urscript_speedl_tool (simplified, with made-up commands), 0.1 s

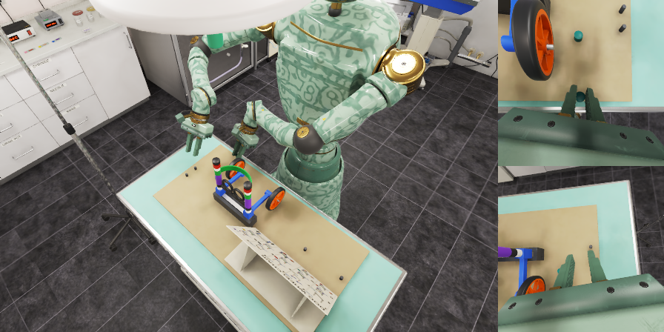R -233 818 725, -29 85 -44, -84 0 55, 26. L -70 915 784, -38 88 -27, -60 -1 80, 17. Base. Camera 958, -2 78 62, 100 2 0

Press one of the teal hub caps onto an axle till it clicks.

right: speedl(in_tool([0.000, 0.000, 0.000, 0.00, 0.00, 0.00]), a=5)
right: rq_move(195)
left: speedl(in_tool([0.012, -0.054, -0.125, -0.33, -0.03, -0.26]), a=5)
left: rq_move(255)
set_base([0.000, 0.000, 0.00])
